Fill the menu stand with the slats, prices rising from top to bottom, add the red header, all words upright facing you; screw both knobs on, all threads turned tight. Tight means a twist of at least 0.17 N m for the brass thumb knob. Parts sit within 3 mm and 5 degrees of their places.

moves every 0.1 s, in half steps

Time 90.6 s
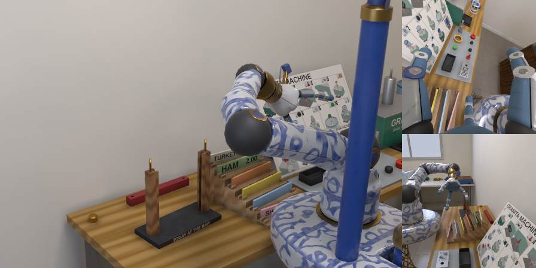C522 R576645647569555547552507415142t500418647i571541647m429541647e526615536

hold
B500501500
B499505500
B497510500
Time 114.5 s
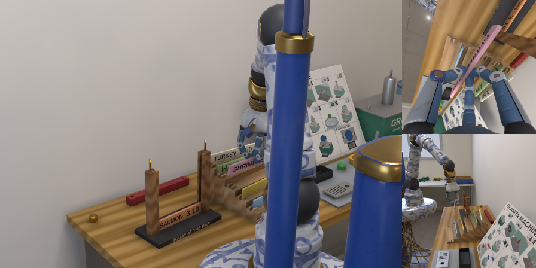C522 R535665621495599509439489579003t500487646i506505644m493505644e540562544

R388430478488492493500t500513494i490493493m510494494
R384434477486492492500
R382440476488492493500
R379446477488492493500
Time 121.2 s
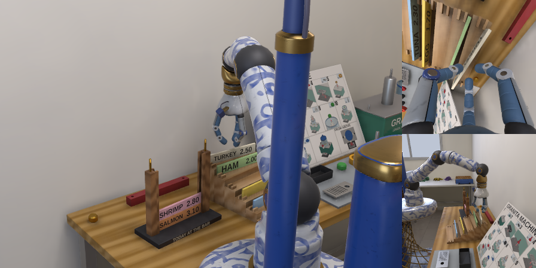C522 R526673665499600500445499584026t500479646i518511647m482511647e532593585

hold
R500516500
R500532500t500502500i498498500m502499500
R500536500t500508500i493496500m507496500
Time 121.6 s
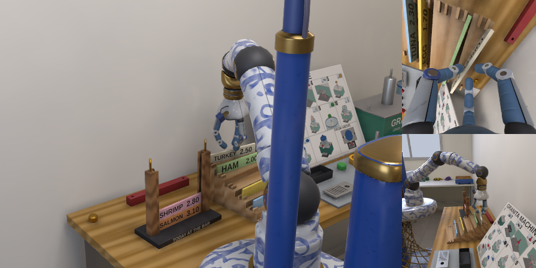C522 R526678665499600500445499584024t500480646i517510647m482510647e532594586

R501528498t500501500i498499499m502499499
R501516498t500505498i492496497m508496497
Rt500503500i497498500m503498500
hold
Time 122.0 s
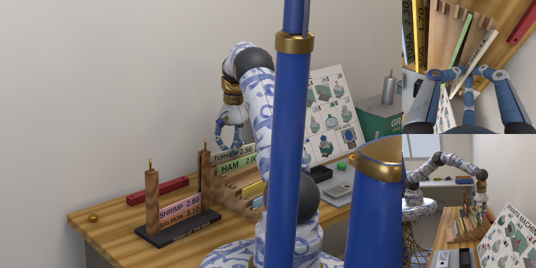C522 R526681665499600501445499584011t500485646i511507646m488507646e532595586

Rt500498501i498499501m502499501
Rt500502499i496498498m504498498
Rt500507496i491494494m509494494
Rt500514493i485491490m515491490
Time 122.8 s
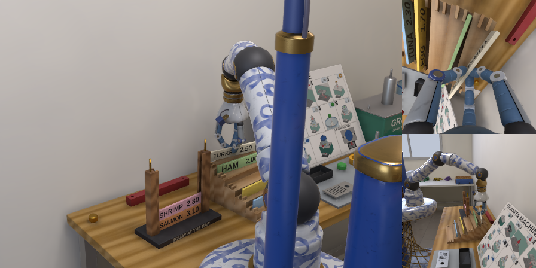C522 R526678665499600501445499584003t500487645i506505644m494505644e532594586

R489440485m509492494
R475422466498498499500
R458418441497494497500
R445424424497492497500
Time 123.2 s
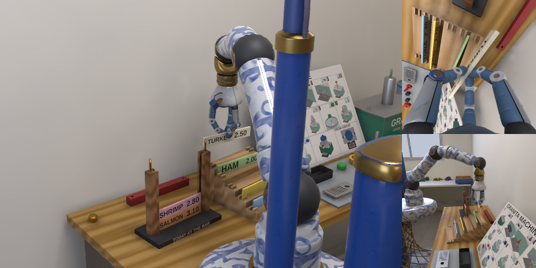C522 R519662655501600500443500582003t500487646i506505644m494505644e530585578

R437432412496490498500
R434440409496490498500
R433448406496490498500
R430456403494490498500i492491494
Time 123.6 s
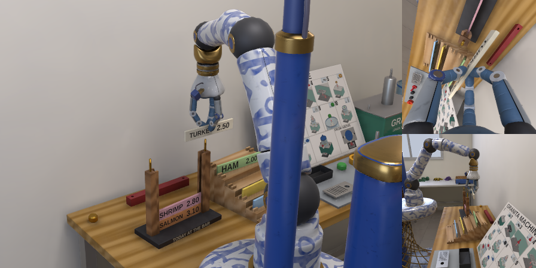C522 R505650636502600499437502578003t500487646i506505644m494505644e528572562

R429462400494492498500
R429468402494492499500
R433480408496492500500i489493493m510493493
R441494418496494498500
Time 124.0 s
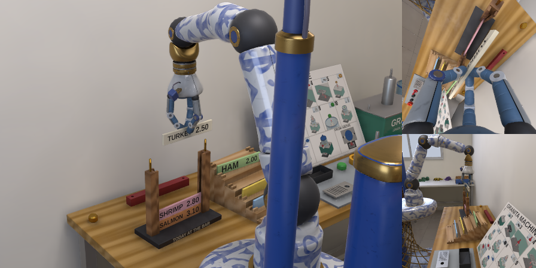C522 R491644615503600497433504574003t500487646i506505644m494505644e527566548

R459510443
R479522472
R493516491
R499506497
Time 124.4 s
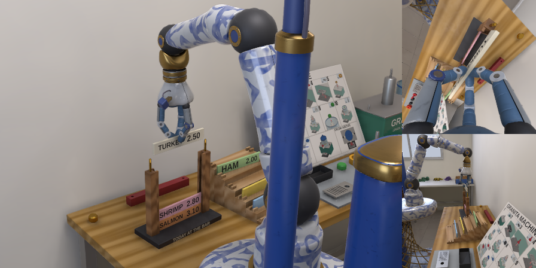C522 R487647609503600496432505573003t500487646i506505644m494505644e527565545

hold
R500500500
hold
R500504500
R500510500499498497500
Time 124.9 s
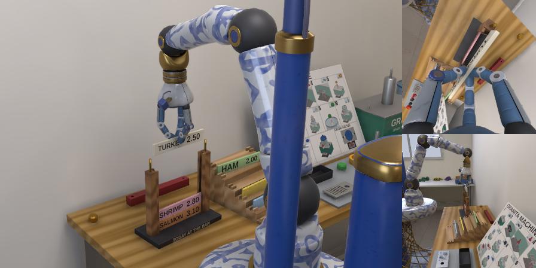C522 R487648609504600496432506573003t500487646i506505644m494505644e527565545

R499514502
R497518501
R500528500501500498500
R501538498
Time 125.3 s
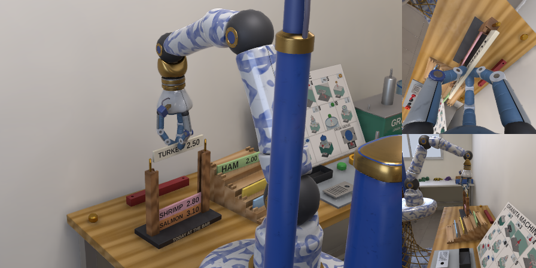C522 R486654609505600495432507573003t500487646i506505644m494505644e525566547

R500544500
R500544500
R502544501
R502546501
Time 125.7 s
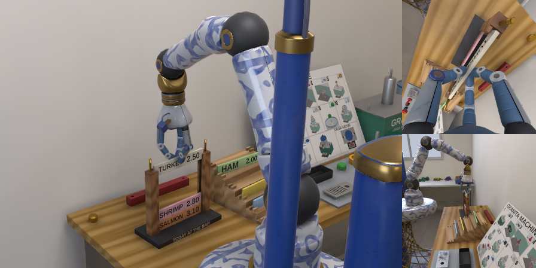C522 R486664609506600495432507573003t500487646i506505644m494505644e523567549

R500546500
R500546500
R500544500
R500544500
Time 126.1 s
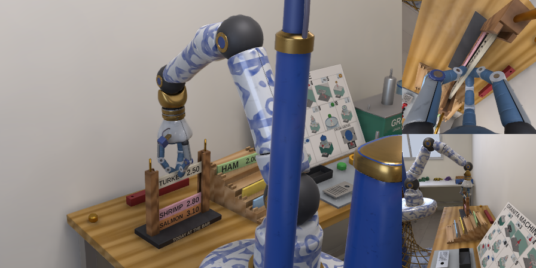C522 R486674609505600495432507573003t500487646i506505644m494505644e521570552

R500546500
R500544500
R500544500
R500544500e482516512
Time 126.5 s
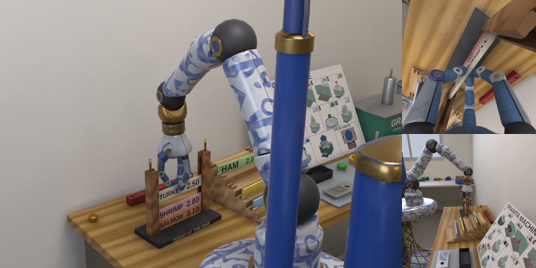C522 R486684609505600495432507573003t500487646i506505644m494505644e518572556

R500536500
R500526500
R500514500
hold
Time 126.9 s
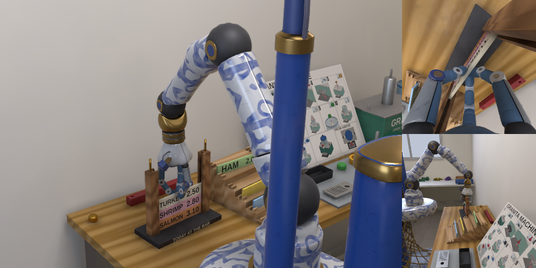C522 R486689609505600495432507573003t500487646i506505644m494505644e515575558

hold
Rt500508496i492494495m508494495
Rt500503499i497498499m503498499
Rt500499500i501500500m499500500
R500502500t500499500i501501500m499501500
Rt500499500i502501500m498501500
R500498500t500498500i502501500m498501500
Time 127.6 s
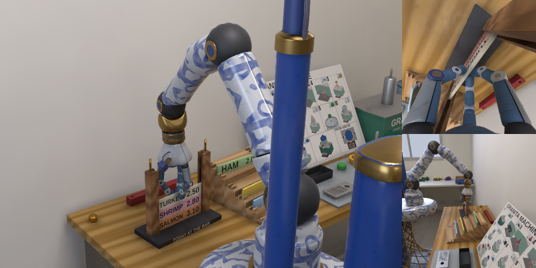C522 R486689609505600495432507573008t500485646i508507644m492506644e515575558

R500484500t500494499i507503500m494503500
R500466500t500494500i508503501m492503501
R500438500t500497501i507503502m493503502
R501410498t500499501i505502502m495502502
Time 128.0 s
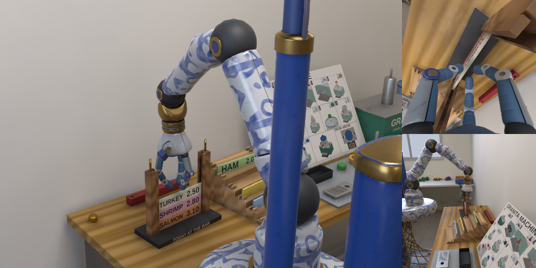C522 R486679609505600496432507573022t500479647i515510646m484510646e518572555

R501390498501500503500
R504382500503500503500
R521388507505500504500i501500500m499500500
R541406515505500504500
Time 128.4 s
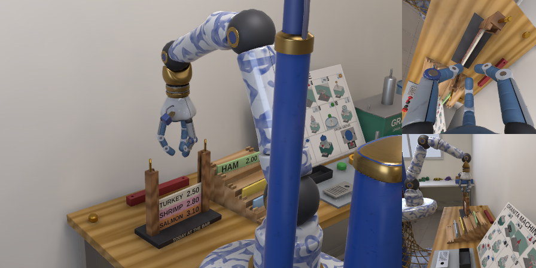C522 R489654610502600499432502573025t500479647i517510646m483510646e526565545

R574440525505500504500i501500500m499500500
R599476533504500506500
R610510538506498507500
R612532539507498505500
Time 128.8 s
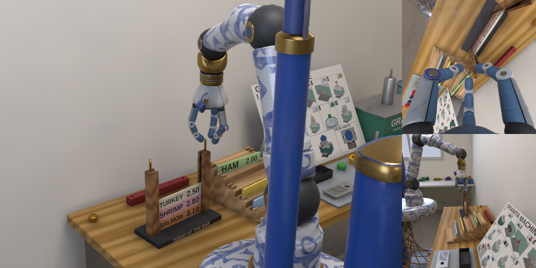C522 R510651618497600503431496572025t500479647i518510646m482510646e535562542

R611548536507500505500
R607558535507500505500
R601564534508500506500
R597572533508500506500
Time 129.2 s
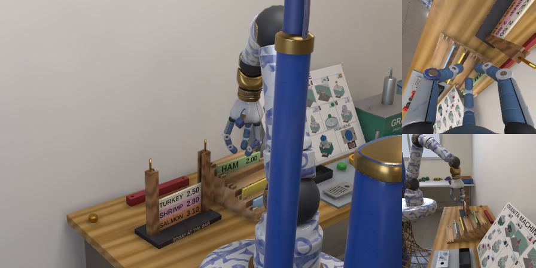C522 R533664626492599508431489572025t500479647i518510646m482510646e539564547

R593578531507500505500
R587584531507500505500
R573588527
R559588521504500502500
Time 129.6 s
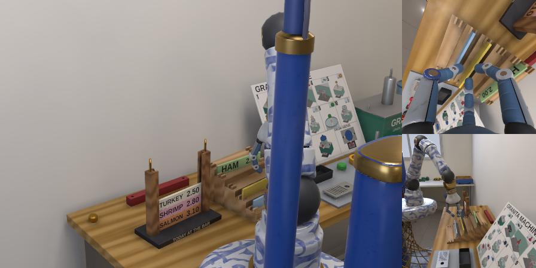C522 R551683632489599511432485571025t500479647i518510646m482510646e544569560

R534572512
R514550504
R502526501
hold
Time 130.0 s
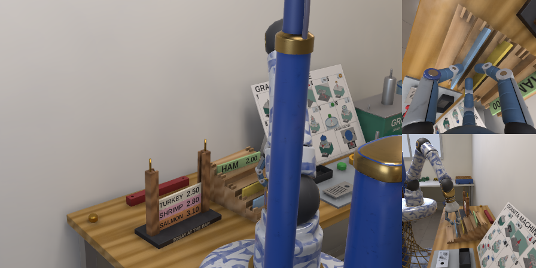C522 R554692633489599512432484571025t500479647i518510646m482510646e547574568

hold
hold
hold
R500516500
R500532500t500503500i498499500m502499500
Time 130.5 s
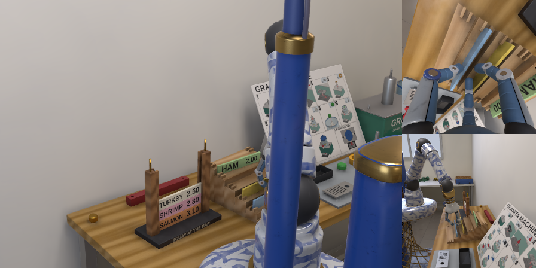C522 R554695633489599512431484571025t500479647i518510646m482510646e547575569

R500536500t500505500i493496500m507496500
R501528498t500505500i496498500m504498500
R501516498t500505500i496498500m504498500
Ri498499500m502499500
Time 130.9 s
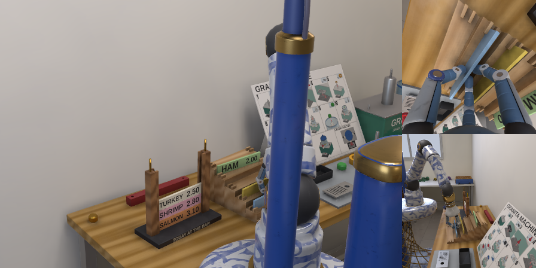C522 R554700633489599512432484571014t500486647i513508647m487508647e548577572

Rt500504498i495497498m505497498
Rt500508496i489493494m511493494
R499498502500502500500t500512493i484491490m516491490
Ri488492492m513492492
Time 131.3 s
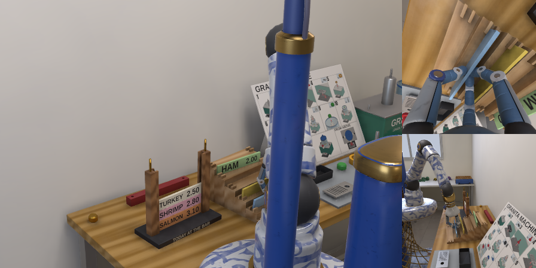C522 R554700633489599512432484572003t500488646i506505644m494506644e548577572

Rt500512494i489492493m511492493
R500500500
R500496500
R500482500i490492493m510492493
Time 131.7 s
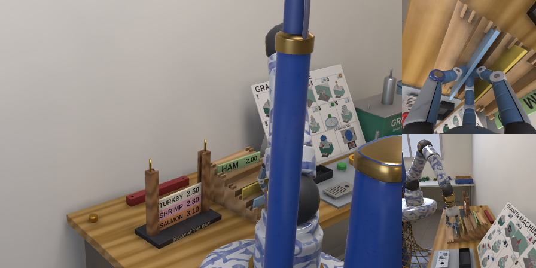C522 R554699633489599512432484572003t500487646i506505644m494505644e548577572

R498462499500502500500
R496436498499512502500
R491416496497528503500
R482406492493556506500
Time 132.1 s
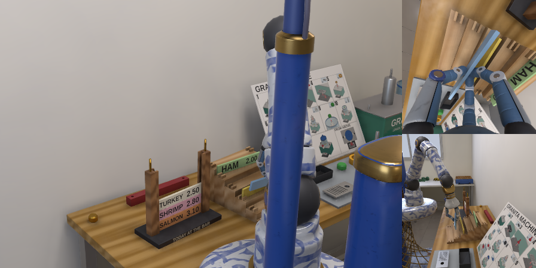C522 R553684633490599512444484582003t500487646i506505644m494505644e546572564

R472408490490580509500
R462412486487598510500
R452418484485608509500
R443424480485612509500
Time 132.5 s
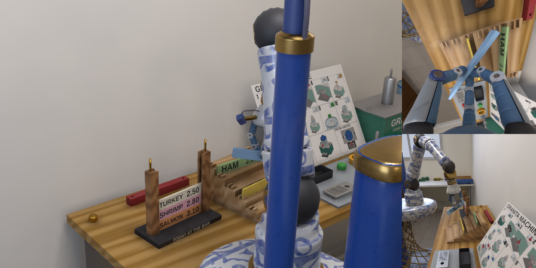C522 R544665629491599511516491598003t500487646i506505644m494505644e539566552

R438430478486612507500
R430438475488612508500
R425444472488614508500
R421450471488614508500
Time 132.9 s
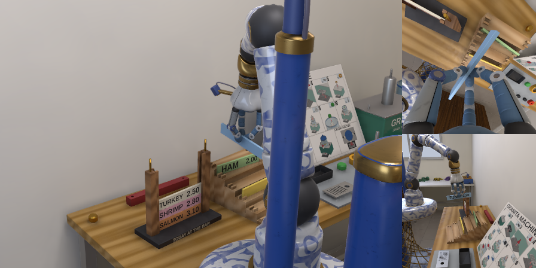C522 R528652623493599509584501554003t500487646i506505644m494505644e536562542

R419456470489614506500
R415464470491614507500
R413470469491612507500
R412476467491608505500e475500483
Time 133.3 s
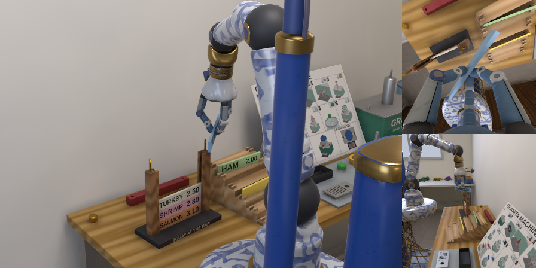C522 R510644617495600507596507473003t500487646i506505644m494505644e533561536

R412484467492602503500
R410496466494580504500
R417506471497554503500
R441520479497530501500
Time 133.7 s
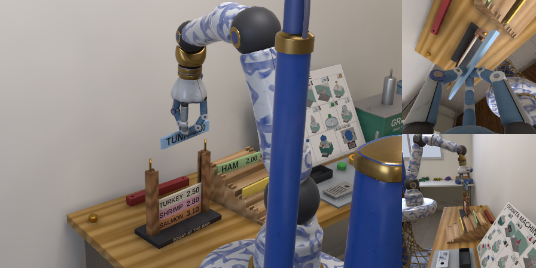C522 R491644610496600506570507429003t500487646i506505644m494505644e527562534

R466528488i491492494
R487520495
hold
Ri490493493
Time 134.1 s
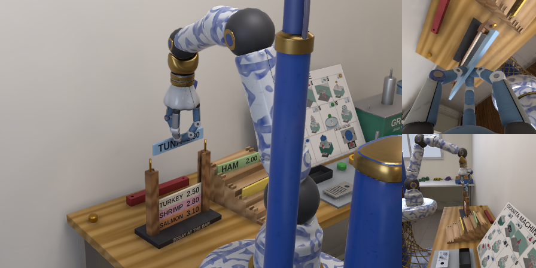C522 R488648608496600505568507427003t500487646i506505644m494505644e524563534

hold
hold
R500504500
R500512500499500502500
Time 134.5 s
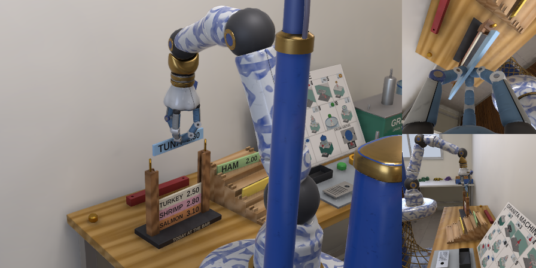C522 R488648608496600505568507427003t500487646i506505644m494505644e524563534

R502520501497502501500
R502524501
R500534500
R501544498
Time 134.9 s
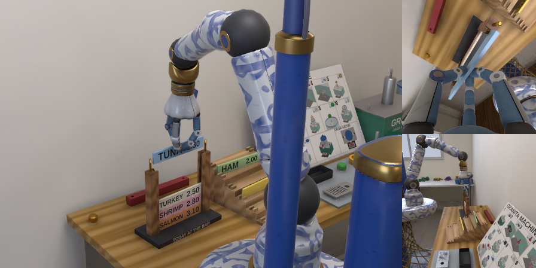C522 R488655608496600504567506426003t500487646i506505644m494505644e522564536

R502546501
R502546501
R500548500
R500548500
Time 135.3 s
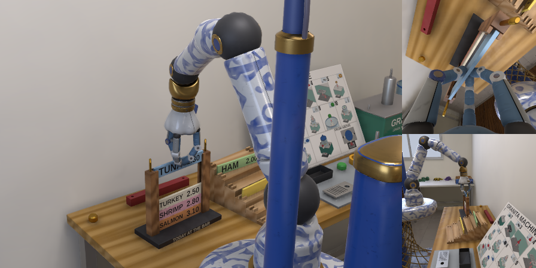C522 R489666608496600504567506426003t500487646i506505644m494505644e518565538

R500546500
R500546500
R500546500
R500546500
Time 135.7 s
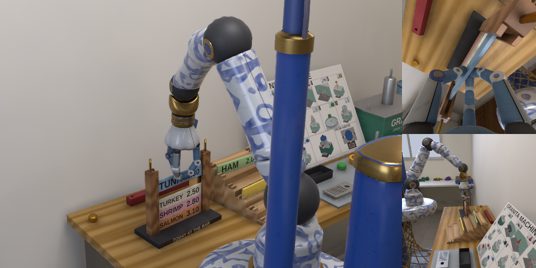C522 R489676609496600504567506426003t500487646i506505644m494505644e514568541

R500538500
R500528500
R501514498
hold
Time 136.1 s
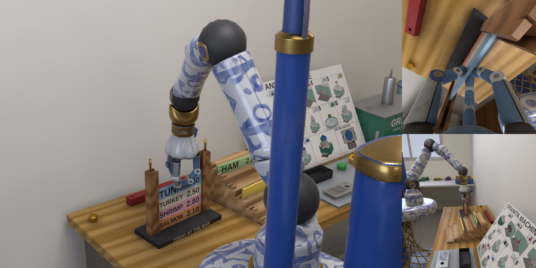C522 R489681608496600504567506426003t500487646i506505644m494505644e512570544

hold
hold
Rt500509496i492494495m508494495
Rt500503499i497498499m503498499
Rt500499500i501500500m499500500
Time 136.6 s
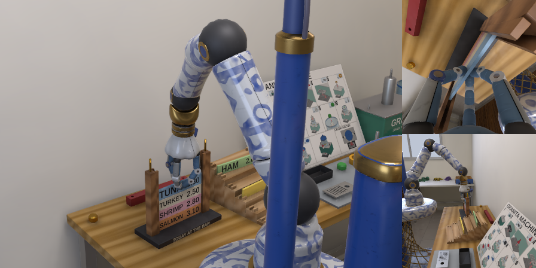C522 R489681608496600504567506426004t500487646i506505644m494505644e512570543

R499502502i501501500m499501500
Rt500499499i502501499m498501499
R500498500t500498500i502501500m498501500
R500482500t500494500i507503501m493503501
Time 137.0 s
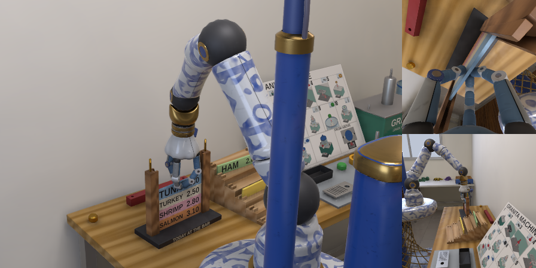C522 R489681609496600504567506426008t500485646i508507644m492507644e512570544

R500464500500498500500t500494500i508503502m491504502
R500436500502490501500t500497500i507503502m493503502
R504414502502480501500t500499500i505502501m496502501
R514404513503456499500i503501501m498501501
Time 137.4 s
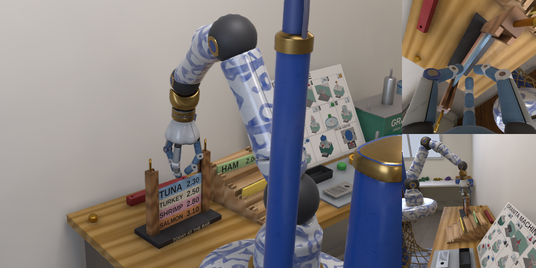C522 R489668609495600505573507432023t500479646i516510646m484510646e518566539

R524406525505430498500m498500501
R537418542510408498500
R551432554512394497500m499500500
R560448564513388495500
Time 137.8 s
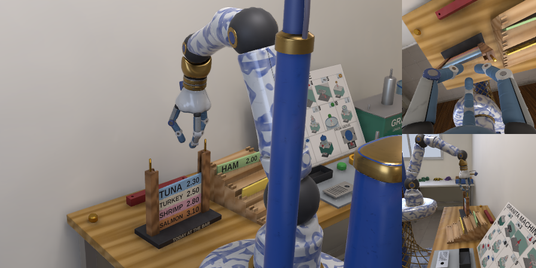C522 R496650617493599508599508490025t500479646i518510646m482510647e527563539

R563464572513386495500
R567480577516386494500
R569494577517388492500
R570508575517388490500
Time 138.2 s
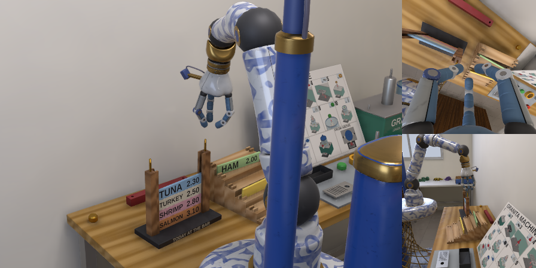C522 R511645633490599511573500568025t500479646i518510646m482510646e530565548

R566520574519386491500
R565534573520386489500
R562548568521388487500
R555562560521392487500
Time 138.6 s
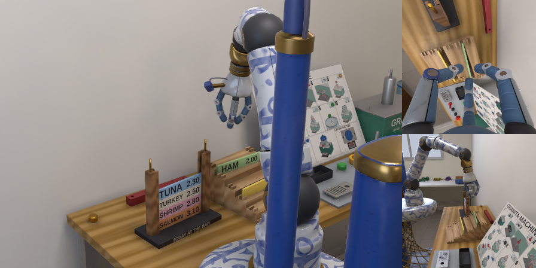C522 R525652649487598515497484599025t500479646i518510646m482510646e535570561

R546574550521400487500
R534586538517420490500
R521592526512444492500
R510578513509468495500
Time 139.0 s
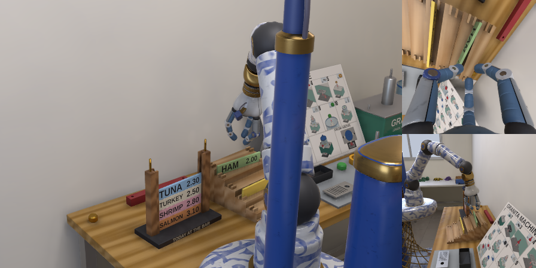C522 R533670658484597518441476577025t500479646i518510646m482510646e541578572

R503554503
R501528498
R498508499500500500500
R498500499
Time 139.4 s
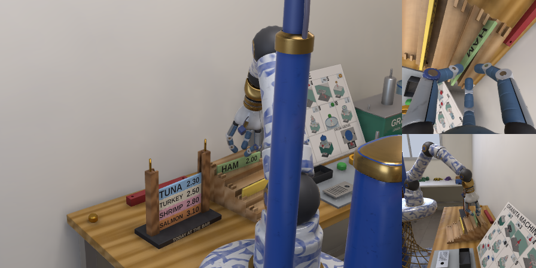C522 R533678659484597519437476574025t500479646i518510646m482510646e541580574

hold
R500502500
R499516502
R499530502t500502500i498499500m502499500
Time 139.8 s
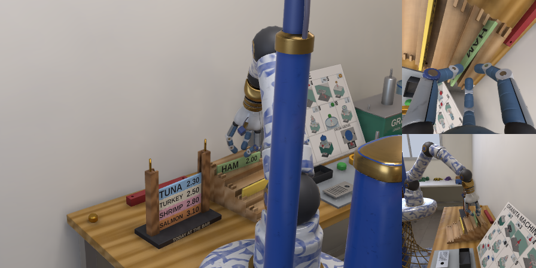C522 R533679659484597519437475574025t500479646i518510646m482510646e541580575

R500534500t500507500i496498500m507496500
R500528500m504498500
R500516500i496498500m504497500
Rt500504500i496498500m504498500
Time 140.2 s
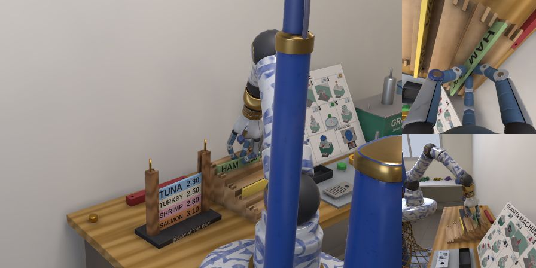C522 R533685659484597519437476574015t500486646i514508646m486508647e541582577

Rt500499500i496498500m504498500
R500502500t500502499i497498498m503498498
Rt500507497i492495495m508495495
Rt500512494i487492491m513492491
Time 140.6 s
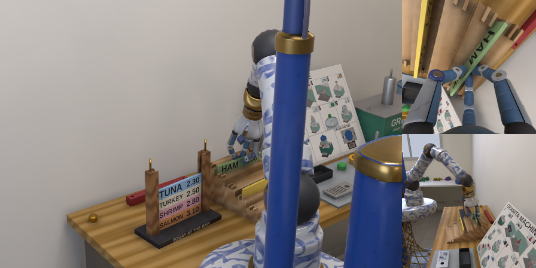C522 R533685659484597519437475574009t500487646i510507645m490506645e541582577

Rt500512494i488492492m513492492
Rt500513494i491492494
R500496500i493492495m509492494
R500484500t500512494
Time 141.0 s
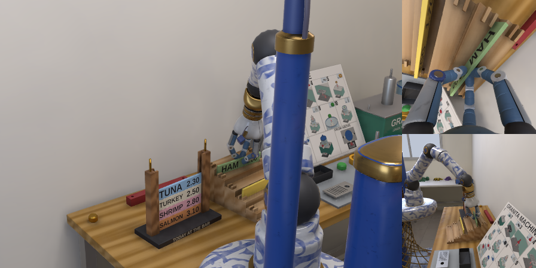C522 R533685659484597519437476574004t500488646i507506644m494505644e541582577

R500466500
R498438499
R497416497497500497500
R487400486493500495500t500513493m507491494
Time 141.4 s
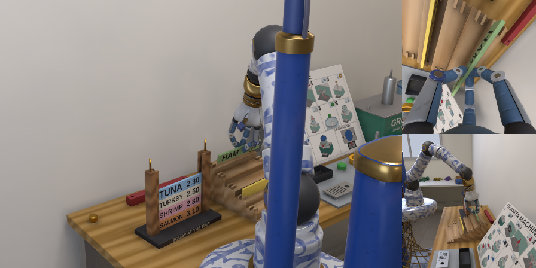C522 R533672659485597518437476574003t500488646i507505643m494505644e541578573

R471394472490498493500
R456402455489498491500
R443416441489498491500i494492496
R432432430489498491500
